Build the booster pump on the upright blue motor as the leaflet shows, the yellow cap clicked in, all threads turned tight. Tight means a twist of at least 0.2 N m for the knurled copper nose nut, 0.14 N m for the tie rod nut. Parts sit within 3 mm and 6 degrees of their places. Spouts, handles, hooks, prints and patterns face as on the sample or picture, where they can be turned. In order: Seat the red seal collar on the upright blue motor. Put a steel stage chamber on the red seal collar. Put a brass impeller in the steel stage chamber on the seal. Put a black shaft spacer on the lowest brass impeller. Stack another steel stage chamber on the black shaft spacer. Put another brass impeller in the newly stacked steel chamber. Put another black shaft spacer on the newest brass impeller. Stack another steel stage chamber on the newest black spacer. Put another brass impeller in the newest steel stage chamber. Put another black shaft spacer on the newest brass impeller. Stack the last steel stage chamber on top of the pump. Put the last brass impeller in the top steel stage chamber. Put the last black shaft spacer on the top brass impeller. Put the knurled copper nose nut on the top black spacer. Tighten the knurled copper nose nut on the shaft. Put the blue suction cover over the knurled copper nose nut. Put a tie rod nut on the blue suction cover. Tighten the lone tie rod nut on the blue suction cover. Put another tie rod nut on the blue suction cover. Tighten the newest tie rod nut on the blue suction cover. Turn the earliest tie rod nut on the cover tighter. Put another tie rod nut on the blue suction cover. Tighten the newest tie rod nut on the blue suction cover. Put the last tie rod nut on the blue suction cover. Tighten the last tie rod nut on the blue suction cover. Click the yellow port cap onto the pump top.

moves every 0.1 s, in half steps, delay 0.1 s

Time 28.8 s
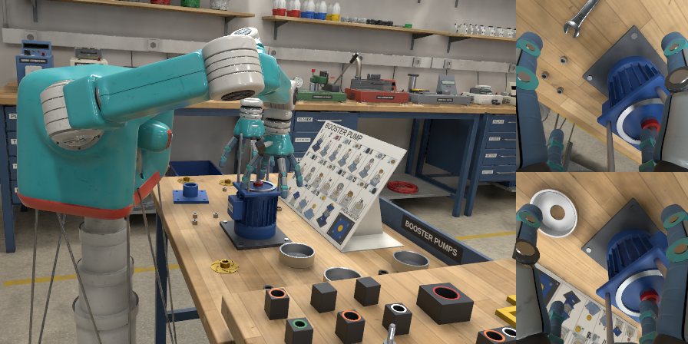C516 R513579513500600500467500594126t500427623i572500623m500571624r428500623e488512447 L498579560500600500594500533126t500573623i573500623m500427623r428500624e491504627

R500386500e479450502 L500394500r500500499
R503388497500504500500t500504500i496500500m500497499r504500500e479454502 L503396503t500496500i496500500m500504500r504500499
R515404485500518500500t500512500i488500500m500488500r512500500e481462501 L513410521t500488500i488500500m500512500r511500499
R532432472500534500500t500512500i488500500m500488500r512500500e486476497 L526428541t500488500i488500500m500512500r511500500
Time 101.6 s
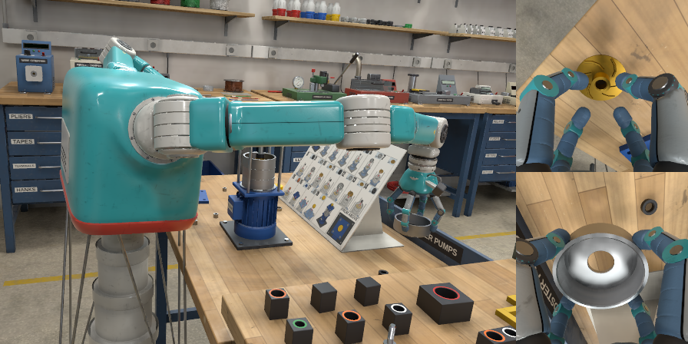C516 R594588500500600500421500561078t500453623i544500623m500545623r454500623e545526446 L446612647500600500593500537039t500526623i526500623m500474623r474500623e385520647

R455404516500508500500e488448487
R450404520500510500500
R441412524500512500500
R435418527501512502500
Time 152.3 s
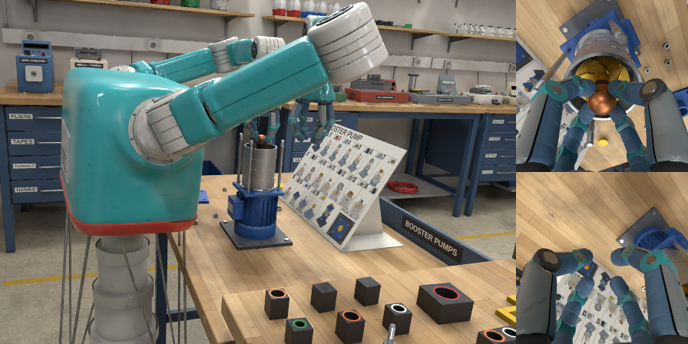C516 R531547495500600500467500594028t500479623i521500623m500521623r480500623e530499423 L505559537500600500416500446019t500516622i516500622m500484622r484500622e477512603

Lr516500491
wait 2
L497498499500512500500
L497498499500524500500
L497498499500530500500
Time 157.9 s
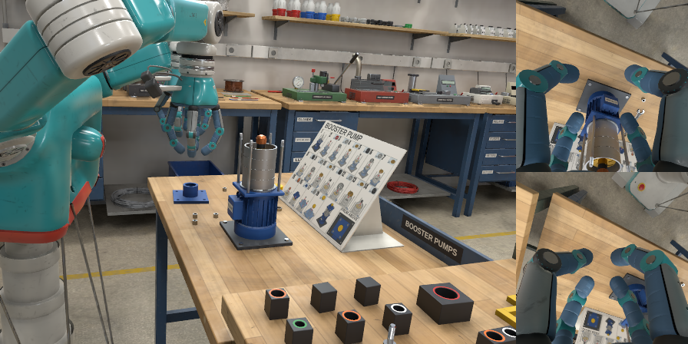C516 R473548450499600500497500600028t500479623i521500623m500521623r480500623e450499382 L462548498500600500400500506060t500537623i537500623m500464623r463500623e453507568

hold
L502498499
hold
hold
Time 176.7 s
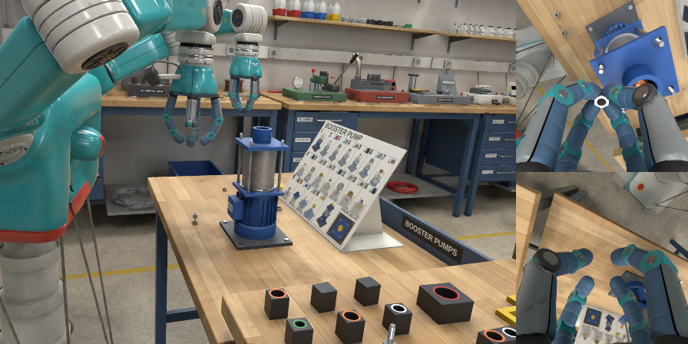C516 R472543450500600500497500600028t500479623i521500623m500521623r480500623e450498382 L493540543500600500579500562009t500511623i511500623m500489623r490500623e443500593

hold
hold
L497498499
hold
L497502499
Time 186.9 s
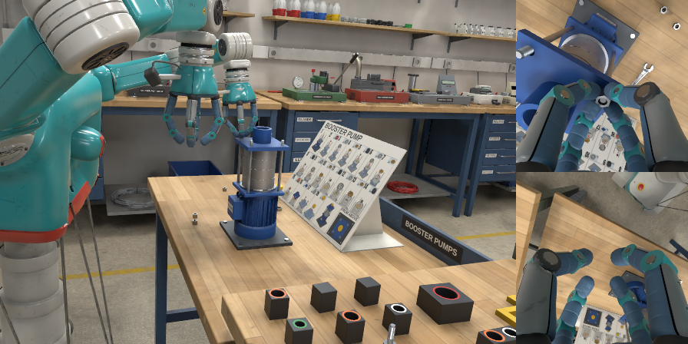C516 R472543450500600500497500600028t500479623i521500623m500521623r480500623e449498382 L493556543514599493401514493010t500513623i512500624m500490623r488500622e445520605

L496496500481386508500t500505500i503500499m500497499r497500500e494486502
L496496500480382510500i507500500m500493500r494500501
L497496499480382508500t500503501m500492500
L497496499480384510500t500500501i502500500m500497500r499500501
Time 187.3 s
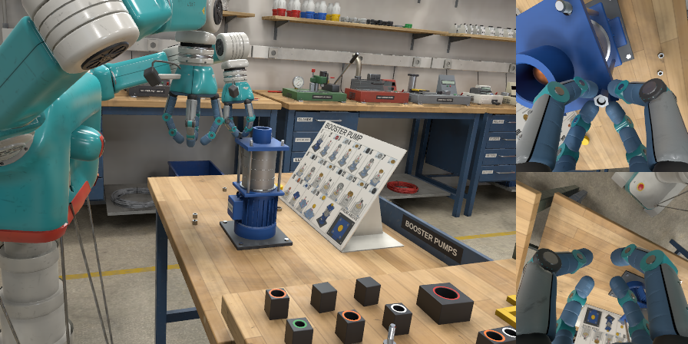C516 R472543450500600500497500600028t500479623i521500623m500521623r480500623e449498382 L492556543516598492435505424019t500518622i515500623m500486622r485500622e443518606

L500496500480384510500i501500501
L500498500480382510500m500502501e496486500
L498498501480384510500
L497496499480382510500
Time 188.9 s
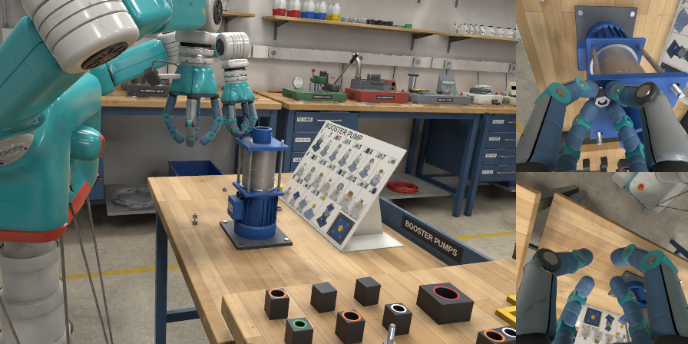C516 R472543450500600500497500600028t500479623i521500623m500521623r480500623e449498382 L492556543515599493531502595012t500513623i514500623m500487624r485500623e440507604

Lt500499499i499500499m500501499r504500500
L499500498501500502500t500495498i494500497m500507497r505500498
Lt500488493i484500490m500517490r514500491
Lt500482489i476500484m500525484r522500485
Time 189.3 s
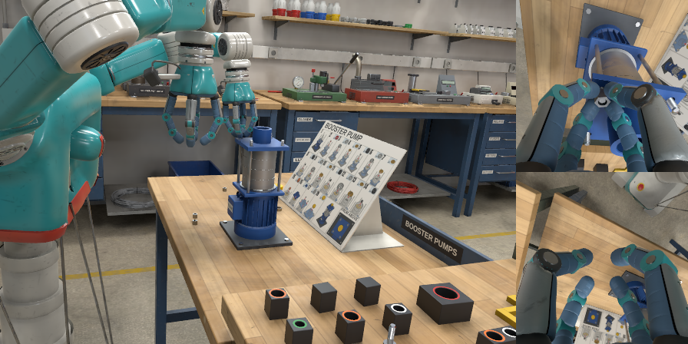C516 R472543450500600500497500600028t500479623i521500623m500521623r480500623e450498382 L492557543513599494520504598010t500512624i512500623m500489623r488500623e441507603

L498498501502508499500t500481487i474500482m500526482r523500483
L498498501507550495500t500482488i476500483r522500484
L498498501510594494500i476500484
L498496501514614492500r522500485
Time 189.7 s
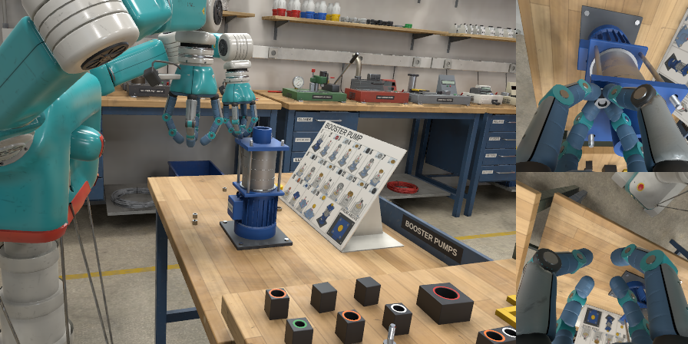C516 R472543450500600500497500600028t500479623i521500623m500521623r480500623e450498382 L492557543513599494535501594008t500510623i511500622m500490623r489500622e441508603

L499496498516616491500
L499496498516618491500
L498496501514618492500
L498496501513616490500
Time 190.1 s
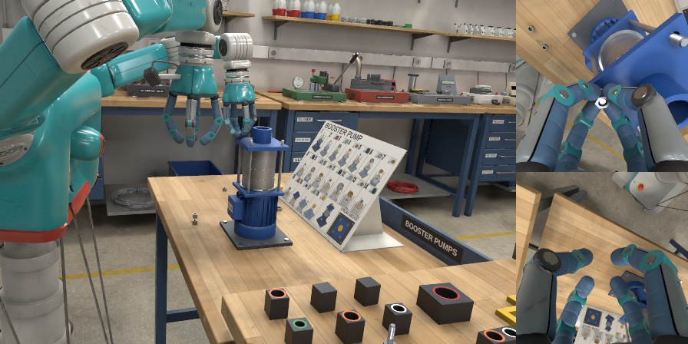C516 R472543450500600500497500600028t500479623i521500623m500521623r480500623e449498382 L492557543512599494594490533008t500511623i511500622m500490623r489500622e443511603

L499498498513618490500e503508501
L499496498516618491500
L497496499516618491500m500524484
L497498499513618490500
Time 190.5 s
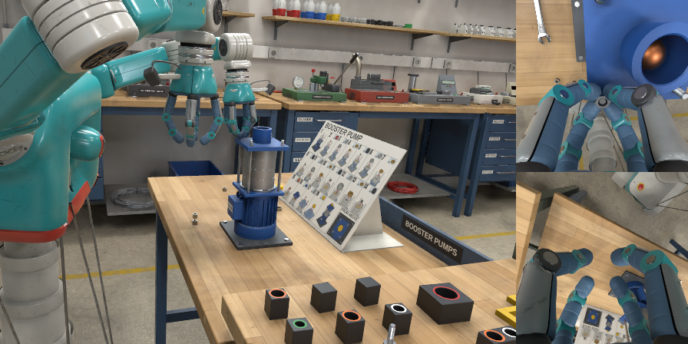C516 R472543450500600500497500600028t500479623i521500623m500521623r480500623e449498382 L492557543512599494584486448008t500511623i511500623m500490622r489500622e443514604

L497496499513618490500
L497496499515618489500
L499498498515620489500
L497496499516618491500
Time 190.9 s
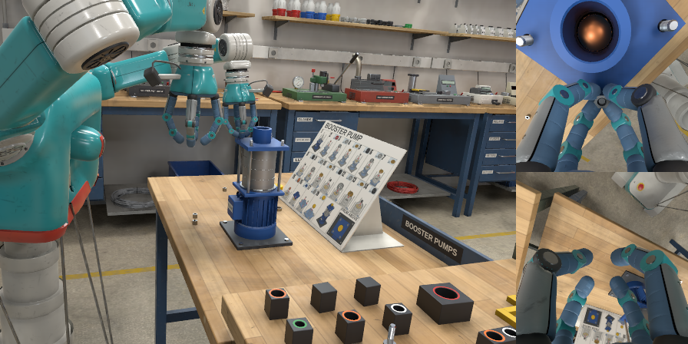C516 R472543450500600500497500600028t500479623i521500623m500521623r480500623e449498382 L492557543513599494512492401008t500511623i511500623m500490623r490500621e444517604

L497496499516618491500
L497498499514618492500t500484491i478500486m501521487r517500490
L497496499513618490500t500484490i477500485m501523486r518500489e501506502
L497496499516618491500t500482489i475500482m501525483r520500487
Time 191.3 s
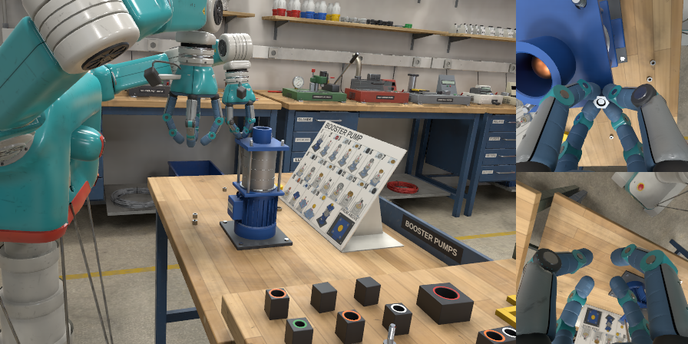C516 R472543450500600500497500600028t500479623i521500623m500521623r480500623e449498382 L492557543513599494431504428008t500510623i511500623m500489623r490500621e445520604

L497498499514610492500t500486492i480500488m501520488r516500491
L497496499508568493500t500495498i493500497m500507497r506500498
L497494499500516494500t500501500i501500500m500499500r499500500
L497494499491456499500t500502500i502500500m500498500r498500500
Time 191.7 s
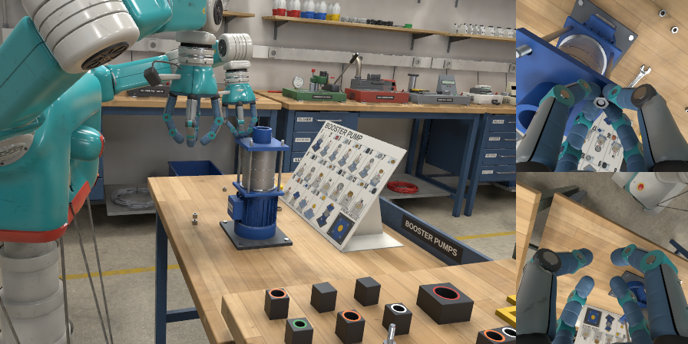C516 R472543450500600500497500600028t500479623i521500623m500521623r480500623e449498382 L492557543514599493401514494009t500511623i512500624m500488624r489500622e445521605

L497494499484408504500t500503499i503500499m500497499r497500499
L498494501481386506500t500504499i504500499m500497499r497500499
L498494501480382508500t500507500i507500500m500493499r492500500e494486502
L498496501480384510500m500494499r493500501
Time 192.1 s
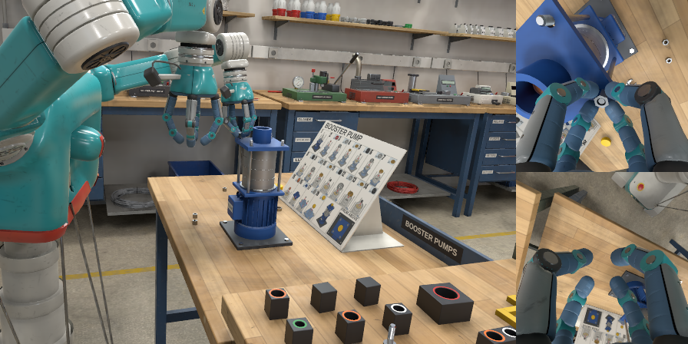C516 R472543450500600500497500600028t500479623i521500623m500521623r480500623e450498382 L492556543517598492427507432017t500515623i515500623m500485623r486500621e444519606

L498498501480384510500t500501500i502500500m500498500r499500501
L500498500480382510500t500499500m500501500
L500498500480382510500t500498500i501500501
L497498499480382510500
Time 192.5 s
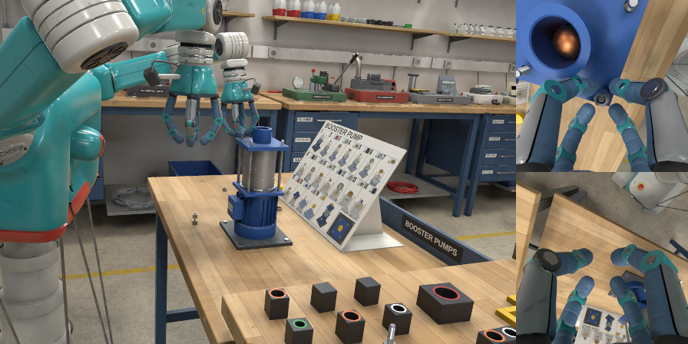C516 R472543450500600500497500600028t500479623i521500623m500521623r480500623e450498382 L492556543517598492494493400024t500518623i517500623m500481623r482500622e443518606

L497498499480384510500r500500501e497484497
L498496501480384510500
L498496501480382510500
L498498501480384510500
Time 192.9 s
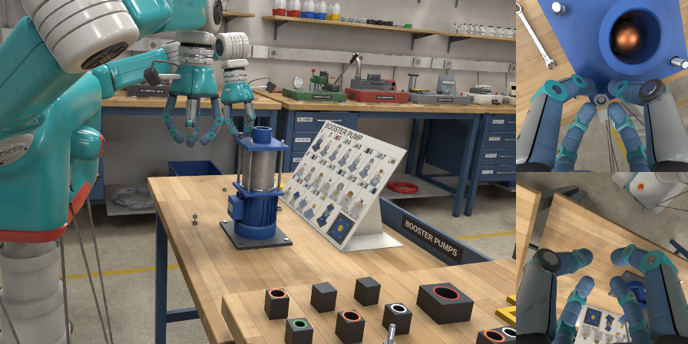C516 R472543450500600500497500600028t500479623i521500623m500521623r480500623e449498382 L492556543517598492573482434021t500517623i518500623m500483623r483500623e442515606

L498496501480384510500
L497496499480384510500
L497498499480382510500e495484498
L497498499480384510500
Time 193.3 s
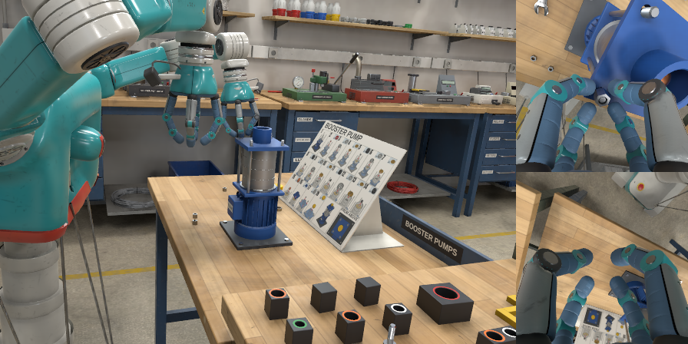C516 R472543450500600500497500600028t500479623i521500623m500521623r480500623e450498382 L492556543517598492597485517021t500517623i518500623m500483623r483500623e442513606

L500496500480382510500t500496500i495500500m500504500r505500500
L500498500481382512500t500495500i494500500r506500500
L497500499484390513500t500495500m500505500
L497502499491432510500t500495500i494500499m500505500r506500499
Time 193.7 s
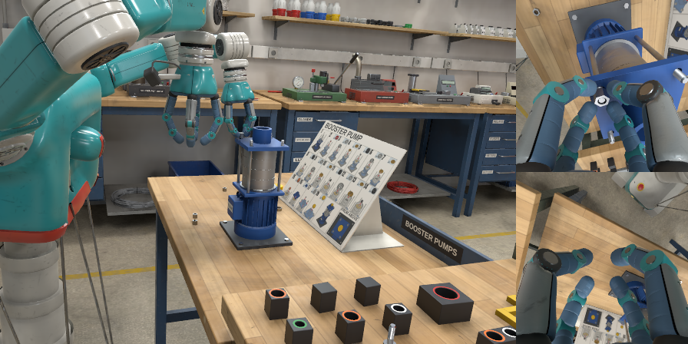C516 R472543450500600500497500600028t500479623i521500623m500521623r480500623e450498382 L492556543516598492549499587017t500514623i515500624m500485623r485500624e441510605

L499500498500476506500t500499500i494500499m500505500r501500499
L497500499502496504500i498500499m500501499r503500499
Lt500492496i489500494m500510494r512500494
Lt500485491i481500487m500518488r521500487
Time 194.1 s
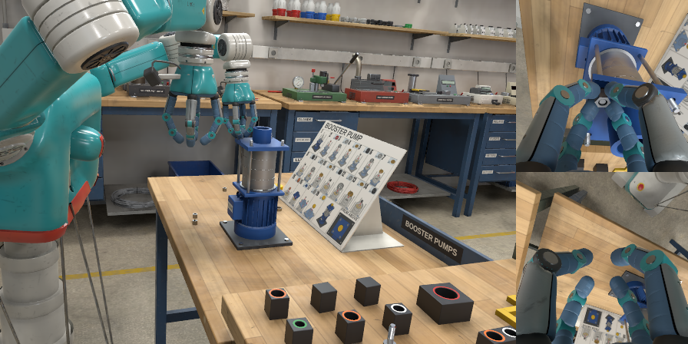C516 R472543450500600500497500600028t500479623i521500623m500521623r480500623e449498382 L492557543513599494520504598012t500513624i512500624m500488624r487500624e442509603

Lt500481488i475500483m500524484r527500482
L500498500502508499500i477500484r526500482
L500496500507550495500
L498496501512594493500r525500483
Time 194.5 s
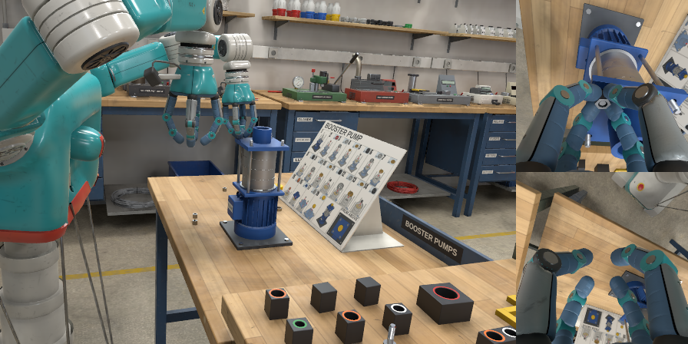C516 R472543450500600500497500600028t500479623i521500623m500521623r480500623e450498382 L492557543513599494523503597008t500511623i510500622m500489622r489500623e442509603

L498496501516614491500
L498496501516616491500e503508501
L497496499516618491500
L497496499516618491500
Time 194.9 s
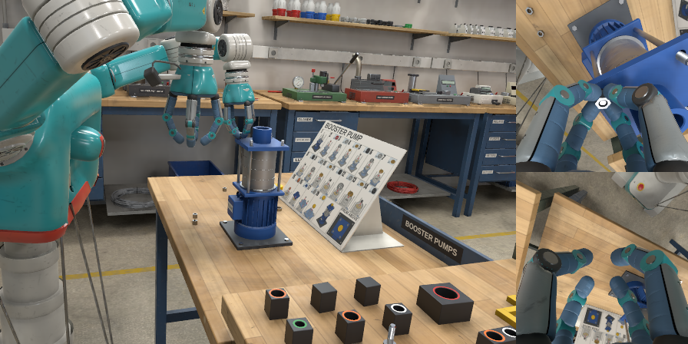C516 R472543450500600500497500600028t500479623i521500623m500521623r480500623e450498382 L492557543513599494584492553008t500511623i510500622m500490622r489500623e442512604

L498496501516618491500m500521486
L497496499515618489500
L497496499515618489500
L497496499516618491500
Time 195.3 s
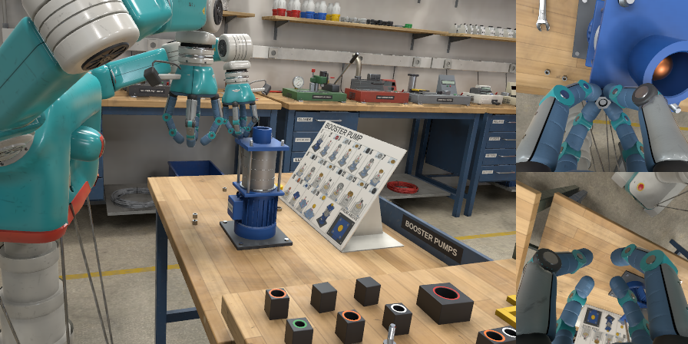C516 R472543450500600500497500600028t500479623i521500623m500521623r480500623e449498382 L492557543514599493589485458008t500511623i510500622m500490621r489500623e444516604

L497496499516618491500
L497496499516616491500e501506502
L497496499515618489500
L497496499515618489500i476501483r524501484
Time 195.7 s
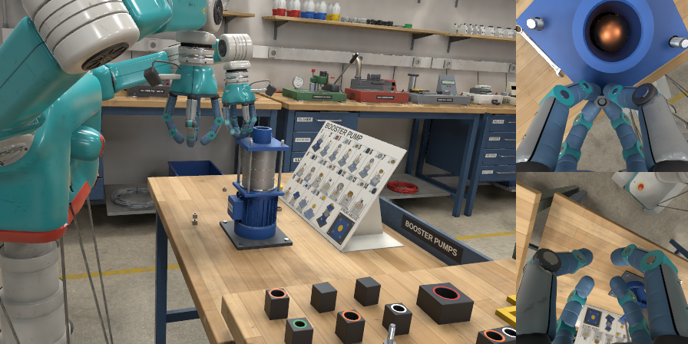C516 R472543450500600500497500600028t500479623i521500623m500521623r480500623e449498382 L492557543513599493534489406008t500511623i511500623m500490621r490500622e444517604

L497496499515618489500
L497496499516618491500
L497496499518618491500i475501483r523501485
L497496499515618489500
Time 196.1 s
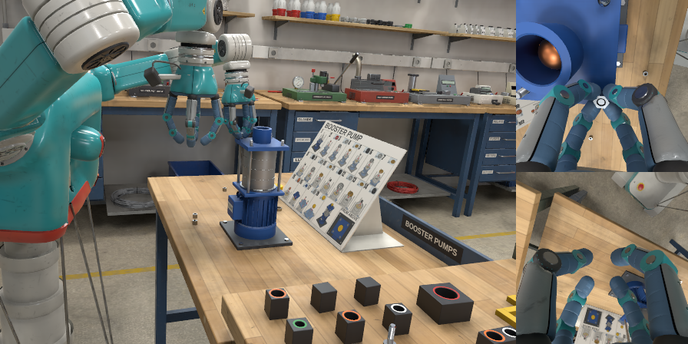C516 R472543450500600500497500600028t500479623i521500623m500521623r480500623e449498382 L492557543513599493439503421008t500511622i511500623m500489622r490500622e445520604

L496496502515618489500
L498496501516610491500t500487493i480501488m500517490r518501490
L497496499510568494500t500496498i493500496m500506497r506500497
L496494500500516496500t500501500i501500500m500499500r499500500
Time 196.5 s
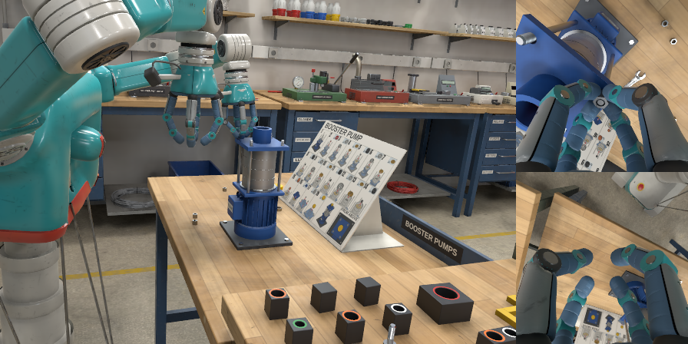C516 R472543450500600500497500600028t500479623i521500623m500521623r480500623e449498382 L492557543514599494402513484009t500510622i511500623m500489622r490500622e445522604

L496492502491456499500t500502500i502500500m500498500r498500500e492490507
L498490501482408503500t500503499i503500499m500498499r497500499e493486505
L497492499481386506500t500504499i504500499m500497499r496500499e493488505
L497496499480382508500t500506500i507500500m500494500r494500500e496490502
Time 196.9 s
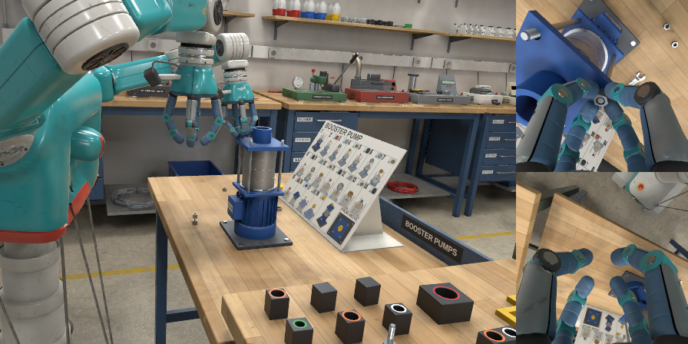C516 R472543450500600500497500600028t500479623i521500623m500521623r480500623e450498382 L492556543516598492409512460014t500513623i513500624m500486623r488500623e444521606

L500498500480384510500t500505501i506500500m500495501r494500501
L498498501480384510500t500501501i501500500m500499501r498500501
L500498500480382510500
L500498500480382510500i501500501
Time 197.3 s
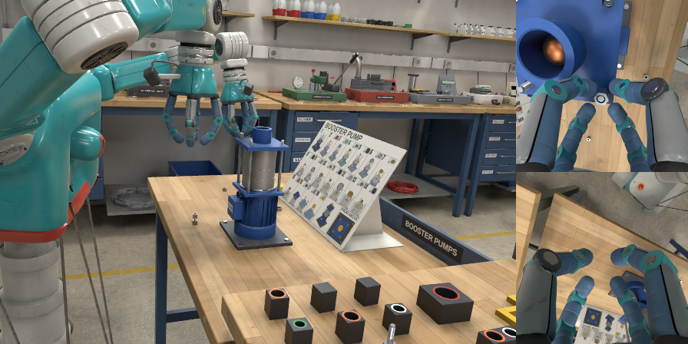C516 R472543450500600500497500600028t500479623i521500623m500521623r480500623e450498382 L492556543517598492483495402023t500518623i517500623m500482623r482500623e444518606

L497496499480382510500
L497496499480382510500e496486500
L498498501480384510500
L498498501480384510500
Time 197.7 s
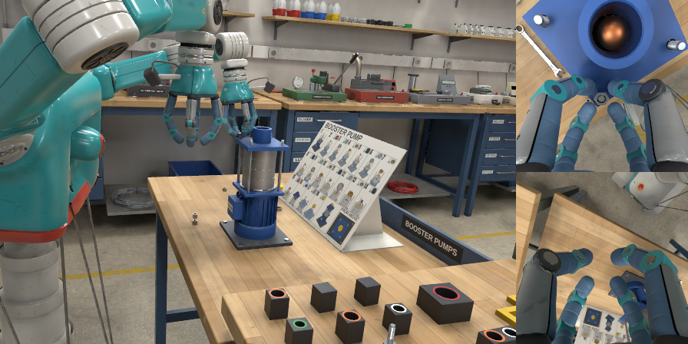C516 R472543450500600500497500600028t500479623i521500623m500521623r480500623e450498382 L492556543516598492557484419021t500517623i518500623m500483623r483500623e443517606

L497498499480382510500
L498496501480384510500
L498496501480384508500
L500496500480384508500e493480499
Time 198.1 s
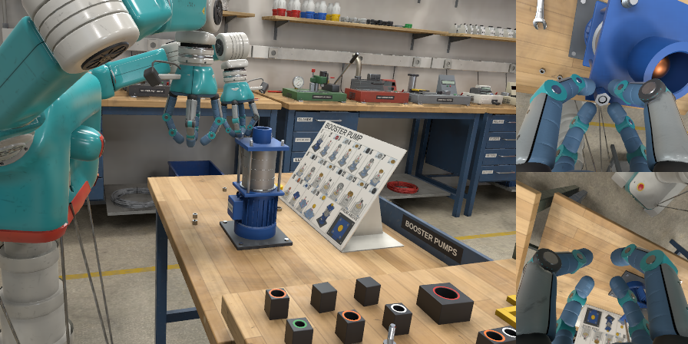C516 R472543450500600500497500600028t500479623i521500623m500521623r480500623e450498382 L492556543516598492599484506021t500517623i518500623m500483623r483500623e442514606

L497498499480384510500
L497498499481382512500t500496500i496500500m500504500r503500500
L498500501483382511500t500495500i495500500m500505500r504500500
L498502501486390512500i495500500m500505500r504500500
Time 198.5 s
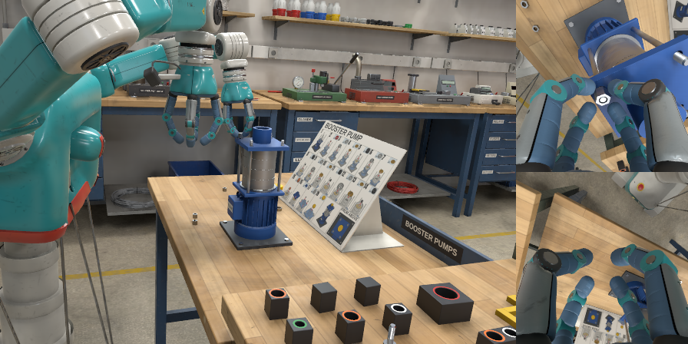C516 R472543450500600500497500600028t500479623i521500623m500521623r480500623e450498382 L492556543516598492558497581018t500515623i517500623m500484623r484500623e441511605

L497500499490432508500t500495500i494500500m500506500r504500500
L499500498498476505500t500495500i494500500m500501500r505500500
Lt500501500i494500500r499500500
Lt500498499i498500499m500504498r502500499
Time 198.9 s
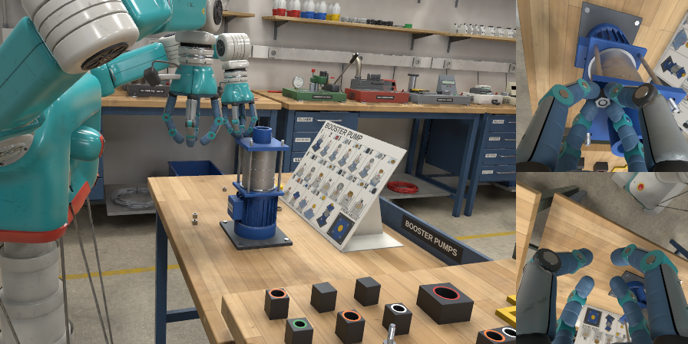C516 R472543450500600500497500600028t500479623i521500623m500521623r480500623e450498382 L492557543514599493521504598012t500512624i512500624m500487624r487500624e441510604

Lt500491495i489500493m500514493r511500494
Lt500484491i480500487m500523487r521500488
L500498500500508500500i481500488m500521488
L500498500505548496500t500485491i481500487m500522486r521500487
